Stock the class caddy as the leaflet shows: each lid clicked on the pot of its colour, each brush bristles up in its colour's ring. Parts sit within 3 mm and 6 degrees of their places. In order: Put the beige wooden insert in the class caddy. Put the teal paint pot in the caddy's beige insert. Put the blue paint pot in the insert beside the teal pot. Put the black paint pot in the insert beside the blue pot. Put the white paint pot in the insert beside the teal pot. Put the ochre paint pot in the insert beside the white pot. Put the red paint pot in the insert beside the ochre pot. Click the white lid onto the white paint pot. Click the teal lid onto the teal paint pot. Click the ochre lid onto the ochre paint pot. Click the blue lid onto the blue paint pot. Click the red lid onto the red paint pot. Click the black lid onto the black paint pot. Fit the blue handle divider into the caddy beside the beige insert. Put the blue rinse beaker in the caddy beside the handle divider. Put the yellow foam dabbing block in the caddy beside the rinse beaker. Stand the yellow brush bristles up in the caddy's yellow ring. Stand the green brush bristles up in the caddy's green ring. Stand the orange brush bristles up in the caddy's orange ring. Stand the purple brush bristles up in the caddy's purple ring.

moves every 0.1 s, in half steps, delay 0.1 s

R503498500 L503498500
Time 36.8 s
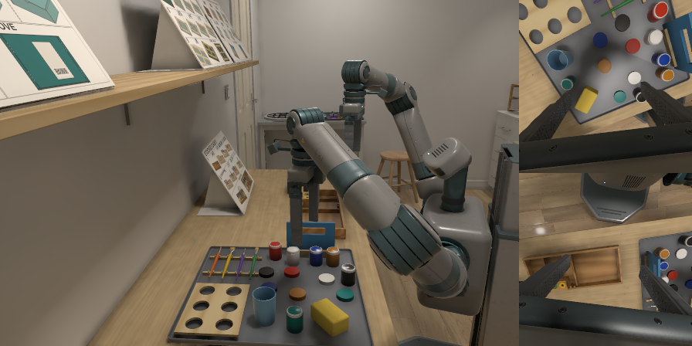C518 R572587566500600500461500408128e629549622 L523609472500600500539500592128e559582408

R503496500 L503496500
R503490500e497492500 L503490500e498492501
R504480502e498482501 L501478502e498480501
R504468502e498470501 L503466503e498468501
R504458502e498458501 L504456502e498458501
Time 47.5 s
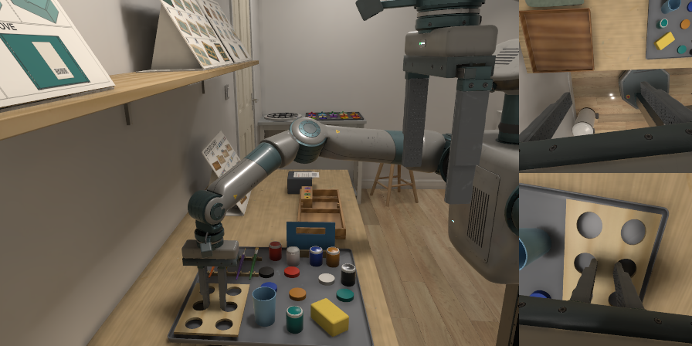C518 R465654461500600500401500511029e528560513 L550542366500600500501500600128e609515320

R503470500
R504438505
R511400517
R525374534
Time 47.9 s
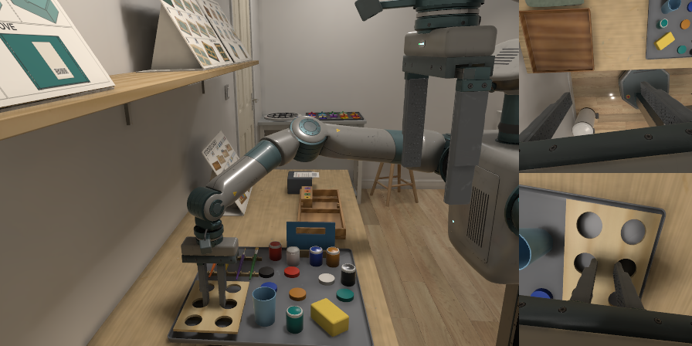C518 R465650460500600500401500511029e528558513 L550542366500600500501500600128e609515320

R545368562
R563380588
R579406614
R591432629
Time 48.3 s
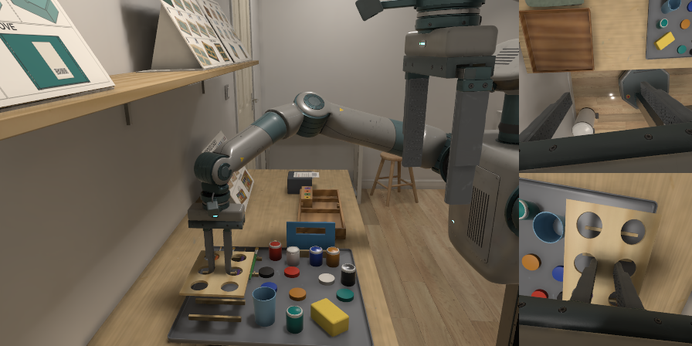C518 R470630469499600500401499511029e532542526 L550542366500600500501500600128e609515320

R599456639500502497500e558434648
R603476643e564448646
R603488643e566478655
R604496645e568498658
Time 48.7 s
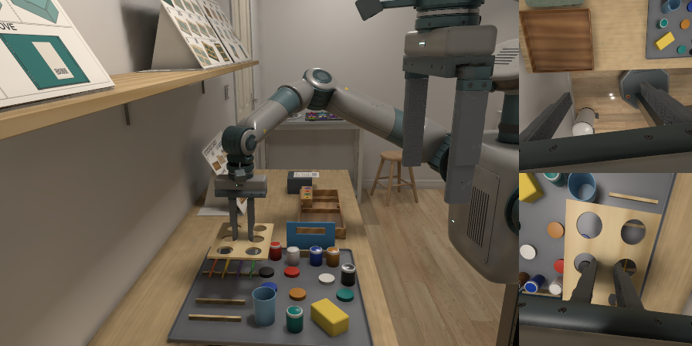C518 R485621490498600500401499511029e542529551 L550542366500600500501500600128e609515320

R602498646
R602500646e583526657
R602500646e592536652
R602502646500502497500e601544647
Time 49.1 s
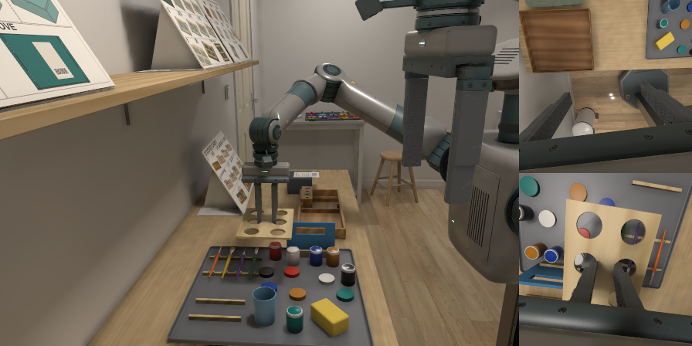C518 R501620514499600500401499511029e555528577 L550542366500600500501500600128e608515320

R602502646e608560644
R602502646
R602504646
R601506645
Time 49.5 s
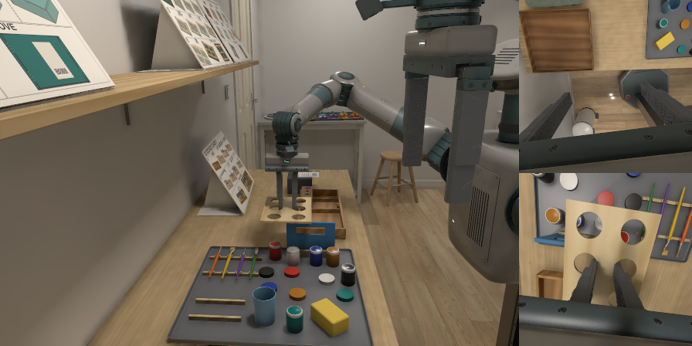C518 R518620538499600499401499512029e573537602 L550541366500600500501500600128e608515320

R600512640e637592603
R599522639
R594540632
R588558625
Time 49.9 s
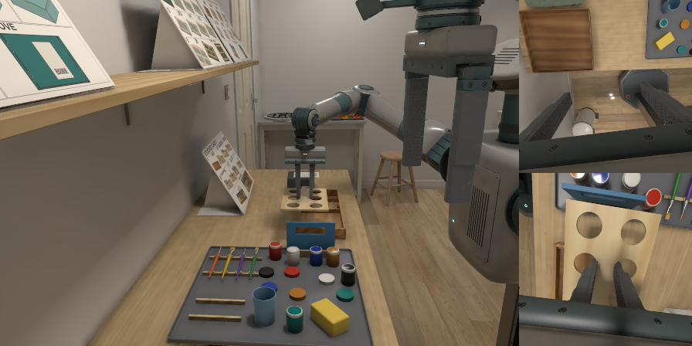C518 R534622562499600499401499512029e596551621 L550541366500600500501500600128e608515320

R574584602
R558600579
R539600551502502499500
R521584526
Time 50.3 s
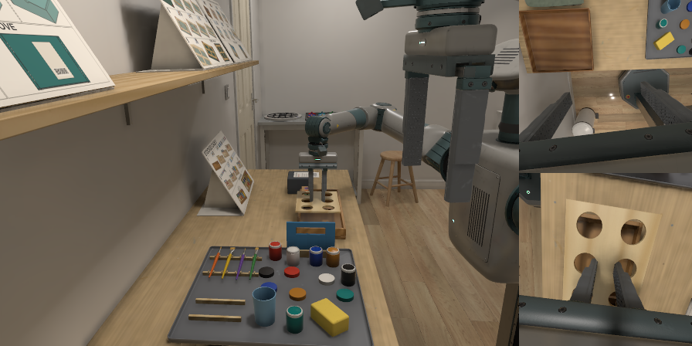C518 R546634580500600499401500512029e615568629 L550541367500600500501500600128e608515320

R510554510
hold
R503508500
hold
